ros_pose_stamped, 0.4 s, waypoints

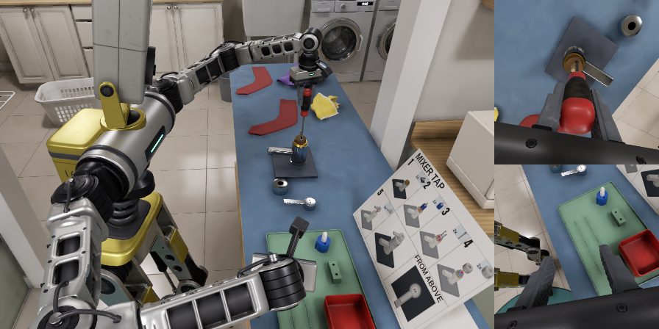R 448 -211 274, 0 71 -71, 100 0 1, 55. L 450 467 284, 1 -1 -100, -86 -50 -1, 29. Base. Camera 456 -670 882, -14 77 -62, 98 18 0
right_pose: {position: {x: 0.4478, y: -0.2109, z: 0.2741}, orientation: {x: -0.652, y: -0.655, z: -0.272, w: 0.268}}
right_gripper: {position: 0.0548}
left_pose: {position: {x: 0.4498, y: 0.4665, z: 0.2837}, orientation: {x: -0.867, y: 0.498, z: -0.007, w: 0.001}}
left_gripper: {position: 0.0289}
base: {forward: 0.0000, left: 0.0000, turn_left: 0.000}

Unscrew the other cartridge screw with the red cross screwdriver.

right_pose: {position: {x: 0.4482, y: -0.2106, z: 0.2740}, orientation: {x: -0.652, y: -0.656, z: -0.271, w: 0.268}}
left_pose: {position: {x: 0.4497, y: 0.4666, z: 0.2807}, orientation: {x: -1.000, y: 0.028, z: -0.006, w: -0.001}}
left_gripper: {position: 0.0189}
